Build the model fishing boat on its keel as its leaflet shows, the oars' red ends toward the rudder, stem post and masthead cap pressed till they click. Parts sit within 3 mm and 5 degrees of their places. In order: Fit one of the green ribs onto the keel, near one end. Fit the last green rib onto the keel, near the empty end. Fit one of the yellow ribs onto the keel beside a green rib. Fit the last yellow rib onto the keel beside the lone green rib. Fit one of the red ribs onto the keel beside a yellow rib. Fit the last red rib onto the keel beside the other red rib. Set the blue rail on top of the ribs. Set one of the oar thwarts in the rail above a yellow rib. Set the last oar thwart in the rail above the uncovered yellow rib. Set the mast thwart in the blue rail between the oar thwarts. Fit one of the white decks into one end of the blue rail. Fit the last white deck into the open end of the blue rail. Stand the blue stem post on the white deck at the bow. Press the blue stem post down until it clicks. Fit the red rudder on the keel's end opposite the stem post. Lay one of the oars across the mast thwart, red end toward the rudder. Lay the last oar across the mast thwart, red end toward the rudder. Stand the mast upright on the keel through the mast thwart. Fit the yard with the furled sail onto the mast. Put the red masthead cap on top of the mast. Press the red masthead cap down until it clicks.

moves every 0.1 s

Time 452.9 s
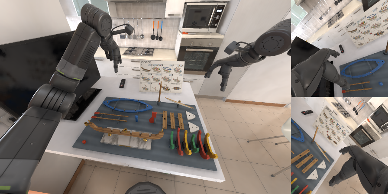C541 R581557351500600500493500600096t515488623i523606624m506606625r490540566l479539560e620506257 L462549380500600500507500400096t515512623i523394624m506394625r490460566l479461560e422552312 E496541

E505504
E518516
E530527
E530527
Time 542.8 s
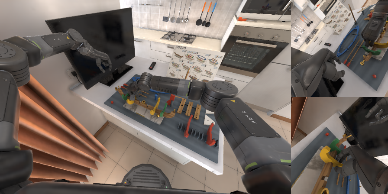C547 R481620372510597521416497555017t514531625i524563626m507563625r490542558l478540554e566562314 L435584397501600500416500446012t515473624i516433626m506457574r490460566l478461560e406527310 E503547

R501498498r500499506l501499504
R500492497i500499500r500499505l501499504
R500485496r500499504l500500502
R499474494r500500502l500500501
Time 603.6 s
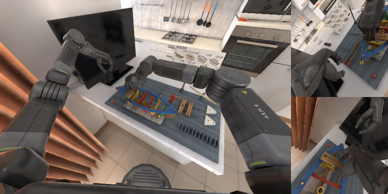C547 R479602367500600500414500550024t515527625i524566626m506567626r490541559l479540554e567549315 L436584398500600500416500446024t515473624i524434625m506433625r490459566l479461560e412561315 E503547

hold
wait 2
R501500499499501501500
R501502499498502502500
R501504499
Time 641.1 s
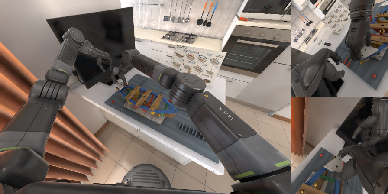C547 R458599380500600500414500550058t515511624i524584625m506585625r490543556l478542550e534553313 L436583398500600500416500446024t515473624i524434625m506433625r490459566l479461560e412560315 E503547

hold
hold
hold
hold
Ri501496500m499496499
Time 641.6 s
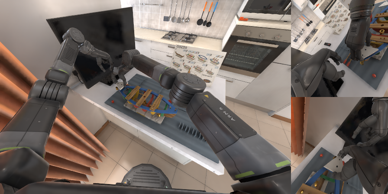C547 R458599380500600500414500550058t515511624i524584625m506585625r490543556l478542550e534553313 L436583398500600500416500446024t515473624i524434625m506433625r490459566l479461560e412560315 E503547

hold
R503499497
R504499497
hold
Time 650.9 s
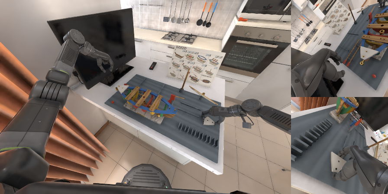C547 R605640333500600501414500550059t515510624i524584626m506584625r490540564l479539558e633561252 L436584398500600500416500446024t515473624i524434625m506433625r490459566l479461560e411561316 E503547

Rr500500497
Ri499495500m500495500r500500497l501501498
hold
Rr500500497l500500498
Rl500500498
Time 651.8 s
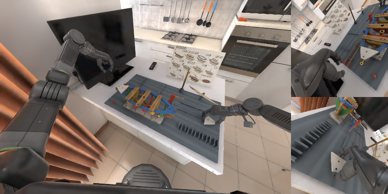C547 R604636332500600500414500550058t515510624i524583626m506584626r490541557l479540552e633560251 L435584398500600500416500446024t515473624i524434625m506433625r490459566l479461560e411561315 E503547

R472459499
R459459500t501510500r500501499l500501499
R449462500
R443461501
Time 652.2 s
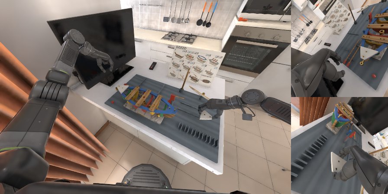C547 R590621333500600500414500550058t515511624i524584626m506584625r490542556l478542551e634557251 L435584398500600500416500446024t515473624i524434625m506433625r490459566l479461560e411561316 E503547

R440460501e496495519
R439459500e494493525
R440459499
R439459499
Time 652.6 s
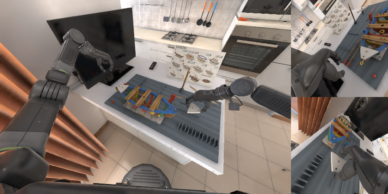C547 R566604334500600501414500550058t515511625i524584626m506584625r490542556l478542551e632554260 L436584398500600500416500446024t515473624i524434625m506433625r490459566l479461560e411560316 E503547

R440464500
R442473500
R450488500
R460505500
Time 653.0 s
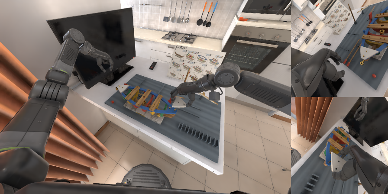C547 R543593334500600500414500550058t515511625i524584626m506584625r490542556l478542551e625553275 L436584398500600500416500446024t515473624i524434625m506433625r490459566l479461560e412560315 E503547

R474516499
R487518498e494506508
R496513498e497503503
R499506499e499501501
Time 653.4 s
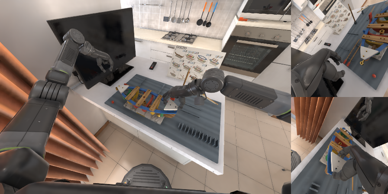C547 R536600334500600500414500550058t515511625i524584626m506584625r490542556l478542551e622555280 L436584398500600500416500446024t515473624i524434625m506433625r490459566l479461560e411561315 E503547

hold
hold
hold
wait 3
R501499498
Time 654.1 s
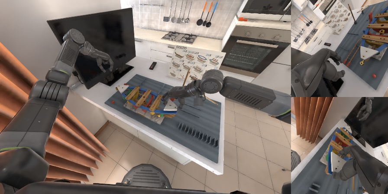C547 R536601334500600500414500550058t515511625i524584626m506584625r490542556l478542551e622555280 L436584398500600500416500446024t515473624i524434625m506433625r490459566l479461560e411561315 E503547

hold
hold
hold
R501501499499500500500
R502502499
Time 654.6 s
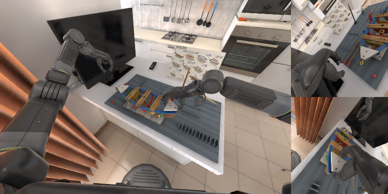C547 R536601334500600500414500550058t515511625i524584626m506584625r490542556l478542551e622556280 L436584398500600500416500446024t515473624i524434625m506433625r490459566l479461560e411561315 E503547

R501504499499501500500
R500505499
R500505499
R500504499
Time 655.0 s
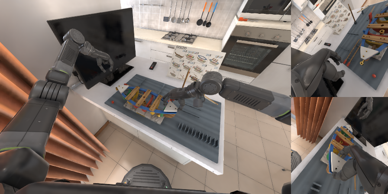C547 R536603334500600499414500551058t515511625i524584626m506584625r490542556l478542551e622556280 L436584398500600500416500446024t515473624i524434625m506433625r490459566l479461560e411561315 E503547

hold
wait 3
Rt499509499r499501500
hold
hold
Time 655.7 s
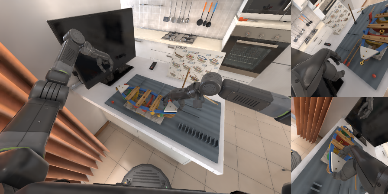C547 R536604334500600499414500551058t515511624i524584626m506584625r490543556l478542551e622557280 L436584398500600500416500446024t515473624i524434625m506433625r490459566l479461560e411561315 E503547

R500501499
R500503499t500508500i500496500m500496500
R500505499t500507500i500497500m500497500r500500501l500500501
R500505499t500505500
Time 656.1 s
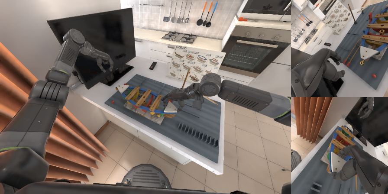C547 R536605334500600499414500551058t515511624i524584626m506584625r490543556l478542551e622557280 L436584398500600500416500446024t515473624i524434625m506433625r490459566l479461560e411561315 E503547

Rt500502500i500499500m500499500r500500499
Rt500499500i500501500m500501500r500500499l500500499
Rt500499500
Rt500498500i500502500m500502500
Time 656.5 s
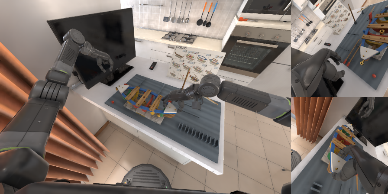C547 R536606334500600499414500551061t515509625i524585626m506585626r490543556l477542551e622558279 L436584398500600500416500446024t515473624i524434625m506433625r490459566l479461560e411560315 E503547

Rt500498500i500503500m500503500
Rt500495500i500505500m500504500r500500502l501500501
Rt500496500i500503500r500497503l501498503
Rr500498506l501498506
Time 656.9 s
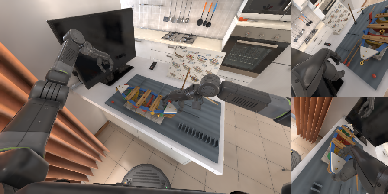C547 R536606334500600499414500551070t515505625i524589626m506589626r490541559l478540553e622558279 L436584398500600500416500446024t515473624i524434625m506433625r490459566l479461560e411560315 E503547

Rr500499504l500499503
Rr500500503l501498503
R500493499r500500502l501499503
R500486499t500502500i500499500m500497500r500500504l501500504
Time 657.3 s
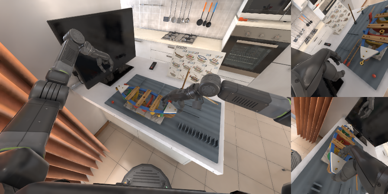C547 R536604334500600499414500551070t515504625i524589626m506589626r490540563l479539558e622557279 L436584398500600500416500446024t515473624i524434625m506433625r490459566l479461560e411561315 E503547

R499476502t500508500i500493500m500492500
R497471507t500511500i500490500m500488500
R493477518t500511500i500490500m500488500
R489490530500499500500t500510500i500489500m500488500
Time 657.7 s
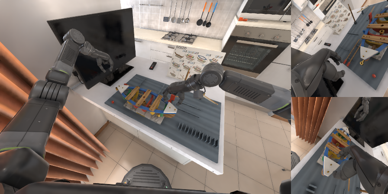C547 R535595340500600499414500551046t515516625i524578626m506576626r490540566l479539560e620554283 L435584398500600500416500446024t515473624i524434625m506433625r490459566l479461560e411561316 E503547

R485503544t500510500i500494500m500494500e475501530
R481511555t500503500i500494500m500496500e466505535
R479515560t500503500i500496500e459508537
R479517560t500502499i499497499m500497499e455509535
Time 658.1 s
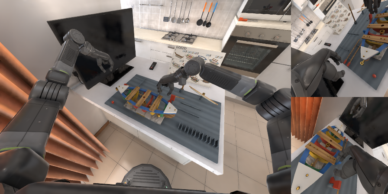C547 R527600362500600498414501550033t515522625i524570626m506570626r490540566l479539560e607556296 L436584398500600500416500446024t515473624i524434625m506433625r490459566l479461560e411560315 E503547

R481525555t500506499i499496499m500496499r500500498l500500498e454512531
R483531548502500500500t500501500i500499500m500499500r500500501l500499500
R488540535t500504500i500498500m500499500r500500499l500500499
R493543523t500499500i500501500m500502500r500500501l500500501
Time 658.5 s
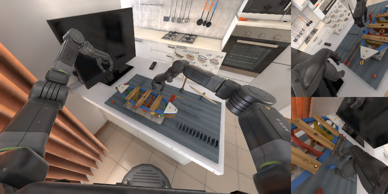C547 R521614380500600499413501550027t515526624i523568625m506568625r490540565l479539559e590562307 L436584398500600500416500446024t515473624i524434625m506433625r490459566l479461560e412561315 E503547

R497535511t500499500i500501500m500502500
R500523504
R501510500
hold
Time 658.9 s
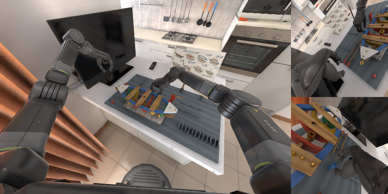C547 R520623382500600499414500550030t515525624i523569625m506570625r490540566l478539560e585568307 L436584398500600500416500446024t515473624i524434625m506433625r490459566l479461560e411561315 E503547

hold
hold
hold
R501503498
R502508497
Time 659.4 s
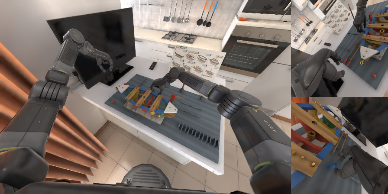C547 R520624382500600500414500550030t515525624i523569625m506570625r490540566l478539560e585568307 L436584398500600500416500446024t515473624i524434625m506433625r490459566l479461560e412561315 E503547

R502514497
R501516499
R500518499
R500517499501500500500
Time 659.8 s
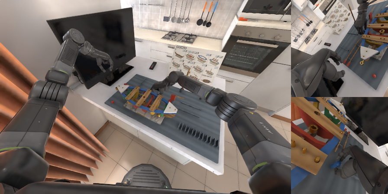C547 R521631382500600500414500550030t515525624i523569625m506570625r490540566l478539560e584571307 L436584398500600500416500446024t515473624i524434625m506433625r490459566l479461560e411561315 E503547

R500515498e496505500
R500511498
R501505499
hold
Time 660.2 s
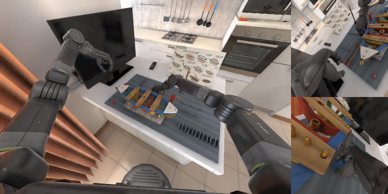C547 R521635382500600500414500550030t515525624i523569625m506570625r490540566l478539560e583573307 L436584398500600500416500446024t515473624i524434625m506433625r490459566l479461560e412561315 E503547

hold
Rt500502500i500498500m500498500
Rt500504500i500496500m500496500
Rt500504500i500495500m500496500
Rt500504500i500495500m500495500
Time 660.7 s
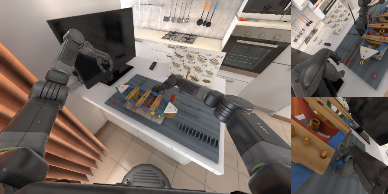C547 R521635382500600500414500550022t515528624i524565625m506566625r490540566l478539560e583573307 L436584398500600500416500446024t515473624i524434625m506433625r490459566l479461560e412561315 E503547

Rt500503500i500495500m500495500
Rt500503500i500495500m500495500
Rt500503500i500495500m500495500
Rt500503500i500495500m500495500
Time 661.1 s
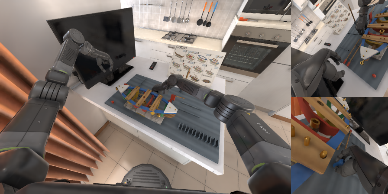C547 R521635382500600500414500550012t515532624i524559625m506559625r490540566l478539560e583573307 L436584398500600500416500446024t515473624i524434625m506433625r490459566l479461560e412561315 E503547

Rt500504500i500495500m500495500
Rt500499500i500494500m500499500
Rt500503499i500499499m500499499
Rt501507498i499499499m500498499r500500498l501500498
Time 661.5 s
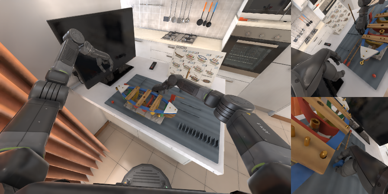C547 R521635382500600500414500550010t515531624i524556626m506558625r490540566l478539560e583573307 L436584398500600500416500446024t515473624i524434625m506433625r490459566l479461560e412561315 E503547

Rt501506498r500500497
Ri499498499r500500497l501500497
Rt500504499m500497499r500500497
Ri500497499r500501498l500501498
